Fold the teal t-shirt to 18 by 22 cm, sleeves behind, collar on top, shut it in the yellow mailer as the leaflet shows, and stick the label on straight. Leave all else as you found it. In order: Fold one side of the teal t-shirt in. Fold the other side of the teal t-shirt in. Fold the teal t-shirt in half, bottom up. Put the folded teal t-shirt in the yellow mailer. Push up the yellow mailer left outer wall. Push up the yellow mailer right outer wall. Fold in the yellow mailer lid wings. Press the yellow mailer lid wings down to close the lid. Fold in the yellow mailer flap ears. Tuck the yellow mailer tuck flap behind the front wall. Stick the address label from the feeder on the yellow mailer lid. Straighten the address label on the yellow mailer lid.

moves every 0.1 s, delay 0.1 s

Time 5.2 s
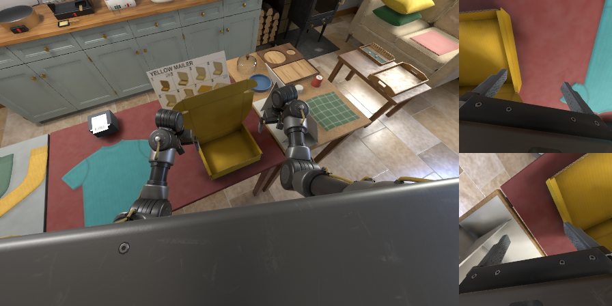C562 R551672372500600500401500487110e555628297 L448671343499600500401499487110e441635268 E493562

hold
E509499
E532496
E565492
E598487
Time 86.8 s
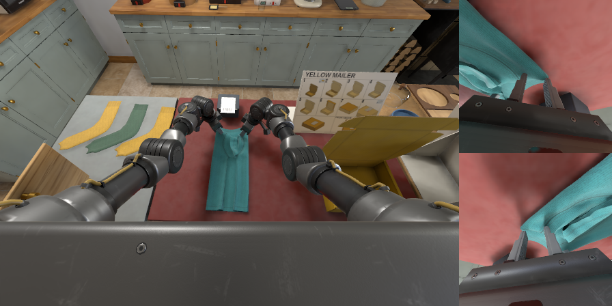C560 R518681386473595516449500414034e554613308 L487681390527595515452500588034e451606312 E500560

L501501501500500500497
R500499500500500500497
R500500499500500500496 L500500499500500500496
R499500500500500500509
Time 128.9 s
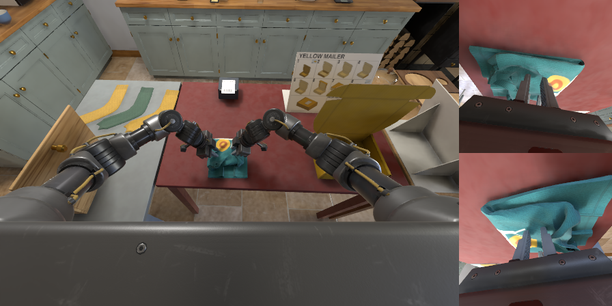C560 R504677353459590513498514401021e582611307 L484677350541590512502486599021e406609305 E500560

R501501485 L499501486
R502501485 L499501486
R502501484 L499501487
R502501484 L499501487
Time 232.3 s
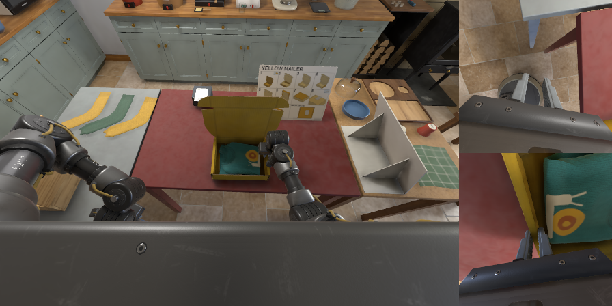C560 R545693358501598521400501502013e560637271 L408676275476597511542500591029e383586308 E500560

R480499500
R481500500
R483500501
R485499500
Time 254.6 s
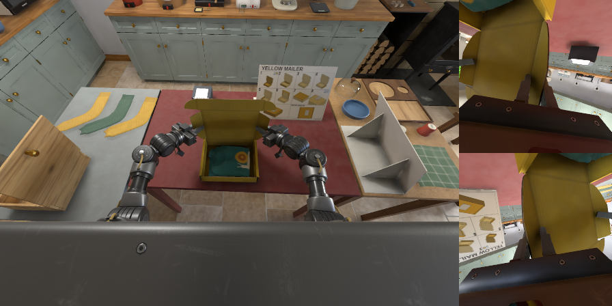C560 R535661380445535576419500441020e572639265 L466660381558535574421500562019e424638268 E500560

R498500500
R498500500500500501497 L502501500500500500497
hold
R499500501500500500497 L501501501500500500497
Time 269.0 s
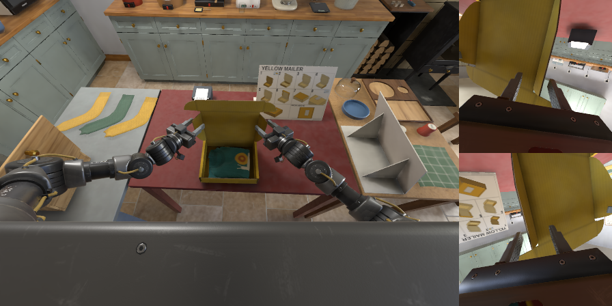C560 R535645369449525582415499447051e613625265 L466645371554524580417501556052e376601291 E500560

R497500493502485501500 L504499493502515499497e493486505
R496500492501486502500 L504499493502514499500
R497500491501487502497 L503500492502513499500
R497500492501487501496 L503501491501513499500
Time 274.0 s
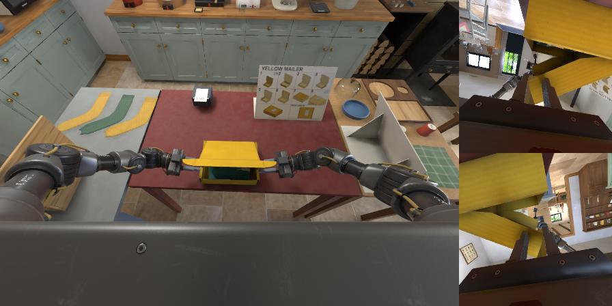C560 R532673332402522497503500400030e617611287 L467673333597522493507501600028e384600299 E500560

R498506498500500499500 L502506498501500501500
R498511495500500498500 L502511496501500502500
R498515494500500497500 L501515494
R498516494 L501516495500500502500
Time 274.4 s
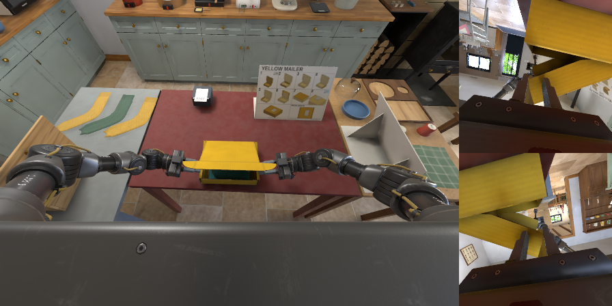C560 R532676330403524497503499400030e616612286 L467676331597523493507500600028e384602298 E500560

R498517495501500497500 L502516495500500503500
R498516496 L502516496
R498517496500499497500 L501517497501500502500
R498516497 L501516497501500502500
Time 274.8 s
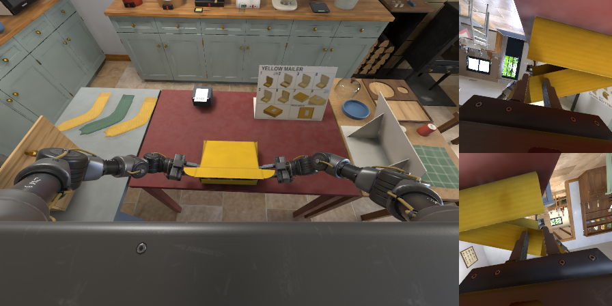C560 R532682328404527497503500400030e614614287 L467683329596526493507500600028e387605297 E500560

R498510499500500498500 L502510499500500502500
R498505500
hold
hold
hold
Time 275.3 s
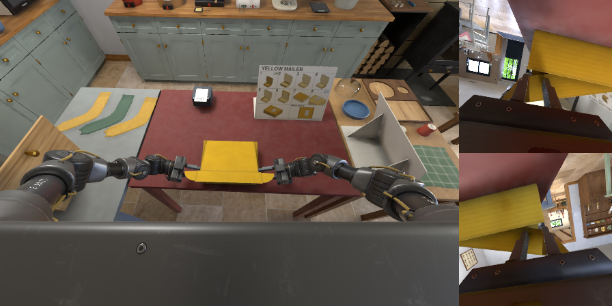C560 R532685328404528497503500400030e613615287 L467685329596528493507500600028e388606297 E500560

R500501500 L500501500
R503501499 L498501500
R505501499 L495500500
R505501500 L494500500
R505501500 L495500500
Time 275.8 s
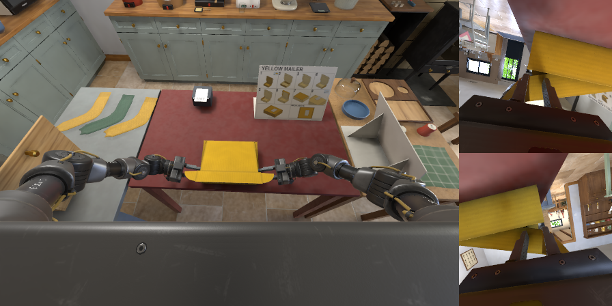C560 R533685328404528497503500400030e613614287 L465685329596528493507500600028e387606297 E500560

R505500500 L495501500
hold
R501500500 L499500500
hold
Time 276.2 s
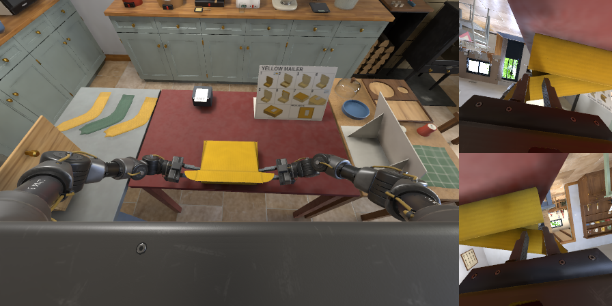C560 R535685328404528497503500400030e614614287 L464685329596528493507500600028e387606296 E500560

R500500500
hold
R502500499501501499500 L498500500501499501500
R506500497503503496500 L494500498503497504500
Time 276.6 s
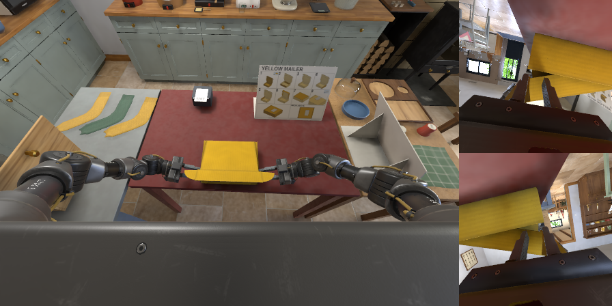C560 R535685328404528497503500400030e614614287 L464685329596528493507500600028e387606296 E500560

R510500495504504494500 L490499496505495506500
R512499494505505493500 L489498494506495507500
R511498494506505493500 L489499494506495507500
R511499494506506493500 L489499495506494507500
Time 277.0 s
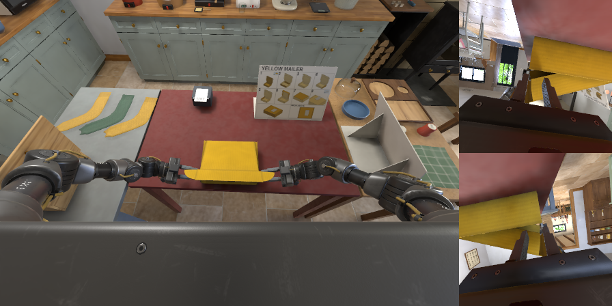C560 R539685326407536504498506400030e623613278 L460685327593536501501493600028e379600295 E500560

R511499494506506493500 L488499495506494508500
R510499493506506492500 L489498494506494508500e484485496
R510498492506506492500 L490498492506494508500
R509498492506506491500 L491498492507494508500
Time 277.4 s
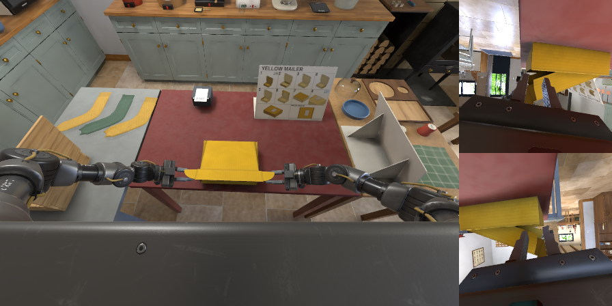C560 R542685324412544514491514401030e628611271 L456685325589544511495486599028e373596293 E500560

R508497492507506491500e516491482 L492498492507494508500
R506497492507507491500e514492483 L492498492507493509500
R505497491507507491500 L494497492507493509500
R503497490507507491500 L497497491508493509500
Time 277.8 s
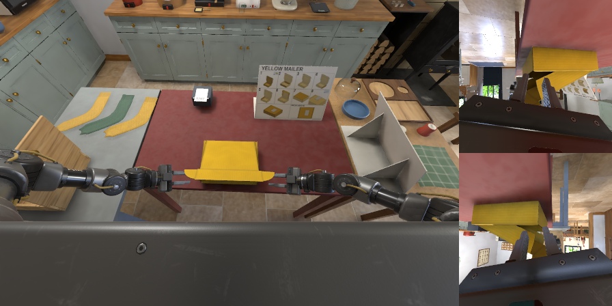C560 R546684320420553526485525404030e635608264 L452684322581553524488475596028e367592289 E500560

R501495489508508490500 L499496489508492510500
R500494487509508489500 L500494487509491511500
R499491486509508488500 L499491486509491511500
R499489485509509488500 L499489484509492511500
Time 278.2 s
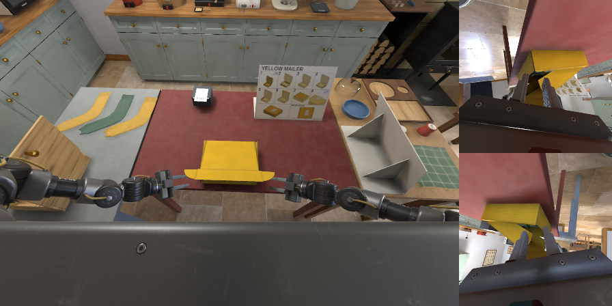C560 R547681315433561543479540411030e638607254 L452681317568561541482460590028e363592282 E500560

R500487484509509489500 L500487485509491511500
R500486484509509489500 L500486485510491511500
R499484485509509488500 L500485485510491511500
R499483486509509488500 L500483486509491512500
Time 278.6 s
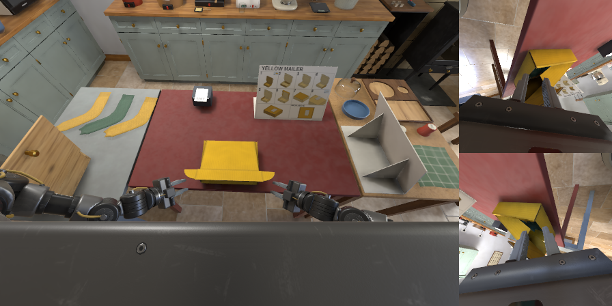C560 R547676309450564558477554419030e636610243 L452676311552564557479445581028e363598275 E500560

R499483489509509488500 L499483488509491512500
R499484492510509488500 L500484491510491511500
R499484495509509489500 L499485494510491511500
R499484497509509489500 L500484497509491511500e531544459
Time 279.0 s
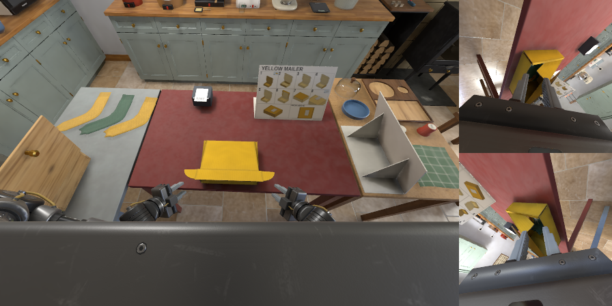C560 R546669304469563571478568430030e625621227 L452669306534563570480432571028e370612265 E500560

R499484500509508489500 L501484499509491511500e534544449
R498484501509508489500 L503485500509491511500e539542437
R496484502509508489500 L504484500509491511500e545538431
R494484502509508489500 L504484500509491511500e548531433
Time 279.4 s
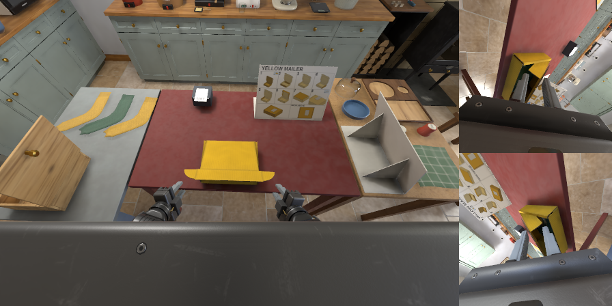C560 R546662304486558580481578440030e605630213 L453662305516558579484422561028e385629241 E500560

R493483502509508489500 L504483501510492510500e551523442
R493483502508508490500 L505483502509492510500e550518454
R493483502507508490500e446505478 L507483502509492510500e550514462
R493484502507507490500e449501479 L508484502508493510500e548509469
